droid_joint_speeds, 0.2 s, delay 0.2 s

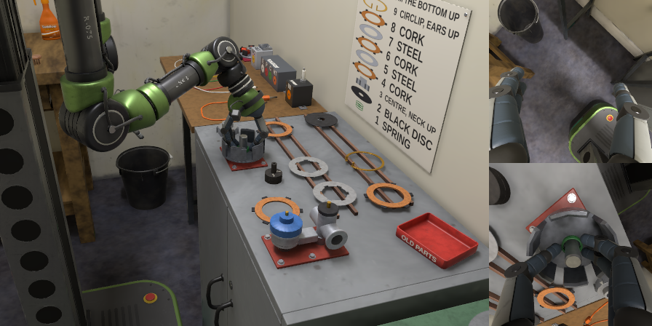R joints -32 -7 112 -33 -85 -121, 418 -79 938, -3 2 -100, -86 50 3, 28, tips 0 -22 145, 12 23 146, -12 23 146. L joints 102 -9 75 37 -93 9, 145 509 738, 33 33 -88, 63 -77 -5, 126, tips 0 75 145, 12 -74 147, -12 -74 147. Torso joints 747. Base. Camera 106 -1092 1500, 26 83 -50, 96 -29 2

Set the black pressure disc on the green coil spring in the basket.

[0.00, 0.01, 0.07, 0.00, -0.07, -0.04, 0.76, 0.000, 0.000, 0.000, 0.000, 0.006, 0.000, 0.000, 0.000, 0.000, 0.00, 0.00, 0.00, 0.00, 0.00, 0.00, 0.00, 0.000, 0.000, 0.000, 0.000, 0.000, 0.000, 0.000, 0.000, 0.000, 0.000, 0.000, 0.000, 0.00]
